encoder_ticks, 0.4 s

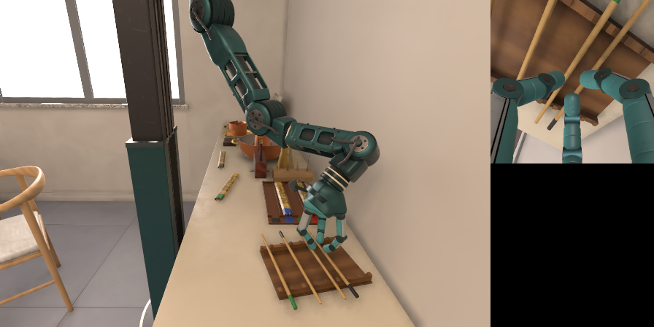R joints 47 32 58 -35 -112 -61, 334 -354 65, 0 -1 -100, 99 14 0, 20, tips 0 -18 153, 16 9 152, -16 9 152. Torso joints 768. Base. Camera 107 -855 460, 8 93 -35, 100 -8 1
2578,2412,2707,1653,779,1351,20,0,-18,153,16,9,152,-16,9,152,768,0,0,2048

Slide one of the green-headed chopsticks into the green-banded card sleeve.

2578,2410,2703,1654,782,1353,20,0,-18,153,16,9,153,-16,9,153,768,0,0,2048
